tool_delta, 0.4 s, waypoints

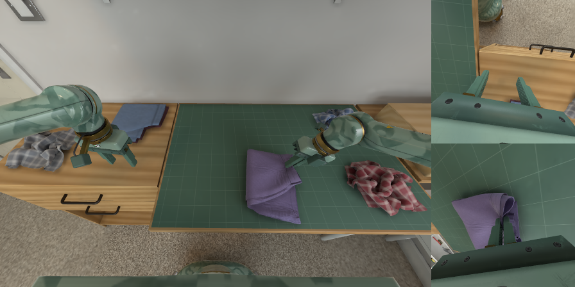R 262 488 292, -39 92 5, 91 40 -9, 5. L -283 413 260, 1 100 0, -99 1 14, 60. Base. Head 0 52. Camera 1325, 0 78 62, 100 0 0

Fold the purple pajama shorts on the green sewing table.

R500501493513500500495 L500500500500500501500 B500500500 E500500
